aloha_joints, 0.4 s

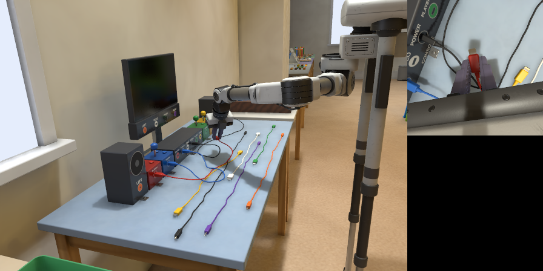R joints -74 94 97 114 -96 -58 14, 728 61 82, 27 -33 -91, -78 -62 0, 16. Torso joints 591. Base. Camera 301 1341 500, 34 -89 -29, -94 -34 -6
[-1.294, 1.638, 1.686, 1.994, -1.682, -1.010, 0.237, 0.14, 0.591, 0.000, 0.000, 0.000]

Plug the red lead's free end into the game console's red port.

[-1.382, 1.662, 1.706, 1.959, -1.596, -0.974, 0.002, 0.00, 0.591, 0.000, 0.000, 0.000]
